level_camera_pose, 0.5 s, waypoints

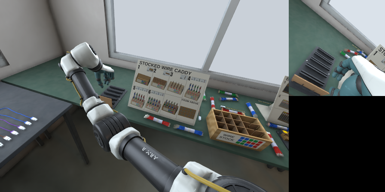R -185 382 570, 1 100 -1, 35 1 94, 21, tips 15 29 124, 24 65 125, 6 65 125, -9 40 66, -21 39 59. Base. Head -40 32. Camera 1338, 6 61 79, 100 -9 0
R454595392501600499535501594021t500500500i500500500m500500500r500500500l500500500 B500500500 E500500

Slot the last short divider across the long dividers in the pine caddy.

R454595392501600499535500594022i500501500l500499499 B519483537 E501500
